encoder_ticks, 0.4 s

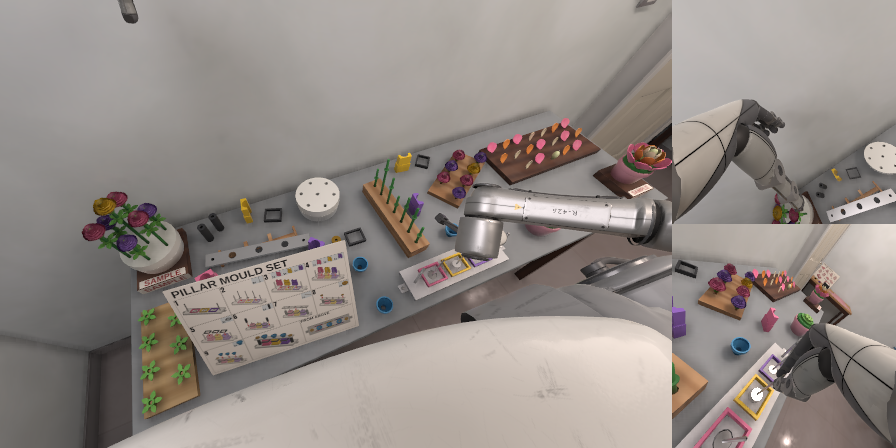R joints 0 76 -36 128 -158 96 -53, 326 -479 124, 2 -5 -100, 26 -96 6, 0, tips 17 40 134, 18 57 136, 7 47 76, -10 43 68. L joints 98 52 -59 111 76 -97 79, 637 78 642, 0 0 -100, -100 0 0, 104, tips 9 10 133, 25 -112 135, 6 -113 135, -11 -113 131. Torso joints 917. Base. Head -19 57. Camera 121 -25 781, 51 -17 -84, -32 -95 0
2051,2914,1635,3502,251,3136,1445,0,17,40,134,18,57,136,7,47,76,-10,43,68,3167,2638,1372,3315,2914,946,2942,104,9,10,133,25,-112,135,6,-113,135,-11,-113,131,917,0,0,2048,1833,2699

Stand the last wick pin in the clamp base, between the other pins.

2051,2904,1627,3487,240,3128,1443,0,17,44,133,18,53,134,7,47,76,-10,43,68,3167,2638,1372,3316,2914,946,2942,104,9,10,133,25,-112,135,6,-113,135,-11,-113,131,916,0,0,2048,1833,2698
